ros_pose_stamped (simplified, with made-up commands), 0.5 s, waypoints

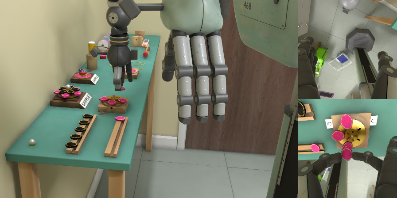R 392 -340 76, -2 2 -100, -31 -95 -1, 18, tips 0 -20 129, 23 90 139, 0 16 130, -23 90 139. L 404 268 311, 0 0 -100, 0 -100 0, 126, tips 0 76 145, 23 -74 147, 0 -74 147, -23 -74 147. Base. Camera 570 704 488, -24 -89 -39, -97 24 4
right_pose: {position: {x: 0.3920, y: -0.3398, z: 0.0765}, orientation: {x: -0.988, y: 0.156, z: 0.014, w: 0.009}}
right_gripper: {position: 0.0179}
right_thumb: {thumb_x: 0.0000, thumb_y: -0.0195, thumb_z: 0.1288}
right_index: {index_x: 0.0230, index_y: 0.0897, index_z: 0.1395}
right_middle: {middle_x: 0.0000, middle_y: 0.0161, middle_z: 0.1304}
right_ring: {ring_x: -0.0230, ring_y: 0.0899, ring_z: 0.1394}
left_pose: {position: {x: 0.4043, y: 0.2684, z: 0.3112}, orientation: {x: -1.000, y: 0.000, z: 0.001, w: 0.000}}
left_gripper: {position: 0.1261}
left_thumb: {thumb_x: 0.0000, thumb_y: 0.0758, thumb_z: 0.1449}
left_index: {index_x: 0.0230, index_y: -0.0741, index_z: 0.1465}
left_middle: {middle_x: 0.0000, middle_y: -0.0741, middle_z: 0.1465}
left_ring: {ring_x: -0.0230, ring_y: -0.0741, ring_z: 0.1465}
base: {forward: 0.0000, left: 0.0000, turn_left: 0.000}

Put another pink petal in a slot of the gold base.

right_pose: {position: {x: 0.3842, y: -0.3753, z: 0.0599}, orientation: {x: -0.969, y: -0.244, z: 0.026, w: -0.005}}
right_gripper: {position: 0.0030}
right_thumb: {thumb_x: 0.0000, thumb_y: -0.0173, thumb_z: 0.1276}
right_index: {index_x: 0.0230, index_y: 0.0927, index_z: 0.1369}
right_middle: {middle_x: 0.0000, middle_y: 0.0122, middle_z: 0.1286}
right_ring: {ring_x: -0.0230, ring_y: 0.0933, ring_z: 0.1373}
left_pose: {position: {x: 0.4043, y: 0.2683, z: 0.3111}, orientation: {x: -1.000, y: 0.000, z: 0.001, w: 0.000}}
base: {forward: 0.0001, left: 0.0000, turn_left: 0.000}
